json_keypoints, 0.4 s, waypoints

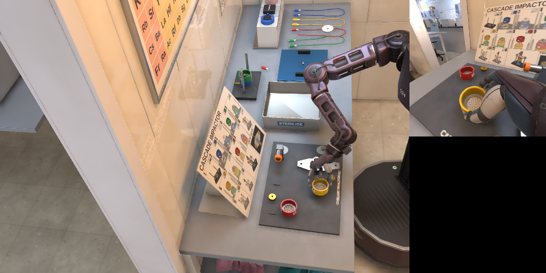R 511 98 798, 26 61 -75, 92 -39 0, 34, tips 12 7 105, 13 71 105, 5 36 57, -8 34 51, -17 33 47. Base. Camera 1004 934 2142, -10 -68 -73, -94 30 -15
{"arm": {"points": [480.1, 24.0, 887.9, 486.1, 108.2, 798.3, 536.1, 87.1, 798.3], "thumb": [12.3, 6.7, 104.6], "index": [13.3, 70.6, 105.4], "middle": [5.3, 36.4, 57.2], "ring": [-7.8, 33.7, 51.4], "little": [-17.3, 32.9, 47.0]}, "base": [0.0, 0.0, 0.000]}

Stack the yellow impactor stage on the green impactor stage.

{"arm": {"points": [470.3, -60.5, 922.8, 495.3, 18.1, 833.5, 528.7, -2.4, 833.3], "thumb": [13.6, 25.9, 102.6], "index": [14.2, 52.9, 103.2], "middle": [5.4, 36.4, 54.5], "ring": [-8.8, 33.6, 48.6], "little": [-17.4, 32.9, 44.7]}}
